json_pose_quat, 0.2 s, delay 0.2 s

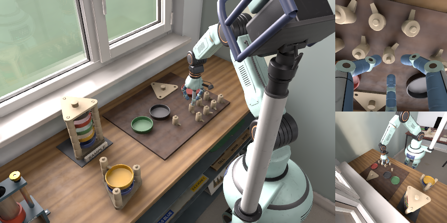R 479 -200 97, 0 1 -100, 32 95 1, 41, tips 0 -28 146, 24 14 147, -25 14 146. Base. Camera -195 761 1041, 50 -56 -66, -74 -67 2
{"arm": {"position": [0.479, -0.200, 0.097], "rotation": [0.002, -0.165, -0.986, -0.003], "gripper": 0.041, "thumb": [0.000, -0.028, 0.146], "index": [0.024, 0.014, 0.147], "middle": [-0.025, 0.014, 0.146]}, "base": [0.000, 0.000, 0.000]}

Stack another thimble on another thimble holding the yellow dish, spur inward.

{"arm": {"position": [0.480, -0.206, 0.088], "rotation": [0.000, -0.164, -0.986, 0.000], "thumb": [0.000, -0.029, 0.146], "index": [0.025, 0.015, 0.147], "middle": [-0.025, 0.015, 0.146]}}
